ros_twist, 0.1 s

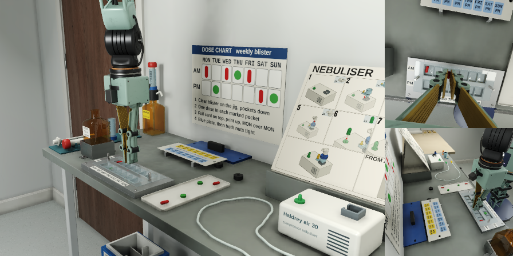R 622 408 53, 1 -1 -100, 1 -100 1, 7. Camera 49 -508 408, 65 72 -24, 74 -67 0

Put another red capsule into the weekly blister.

twist: {linear: {x: 0.000, y: 0.000, z: -0.043}, angular: {x: 0.00, y: 0.00, z: 0.00}}
gripper: {position: 0.005}
